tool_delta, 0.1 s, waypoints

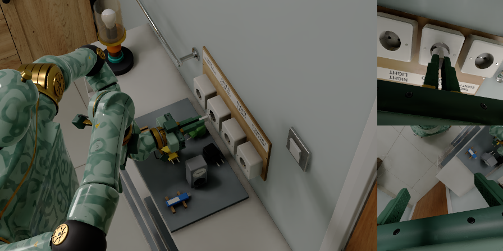R -174 1193 732, 0 100 0, 13 0 99, 110. L 0 1536 1098, 90 1 44, -44 0 90, 7. Base. Camera 2507, -2 82 58, 100 2 0

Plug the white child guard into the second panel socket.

R500500500 L501501512500500500493 B500500500
